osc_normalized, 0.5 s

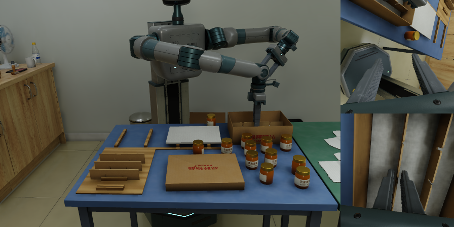R 554 161 41, 0 0 -100, 88 -48 0, 14. L 385 324 224, -1 -72 -70, 0 -70 72, 58. Base. Camera 1588 -747 603, -86 38 -35, 42 91 -5

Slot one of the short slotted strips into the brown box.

[0.000, -0.018, 0.381, 0.000, 0.000, 0.000, 0.78, 0.000, 0.000, 0.000, 0.000, 0.000, 0.000, 0.09, 0.000, 0.000, 0.000]
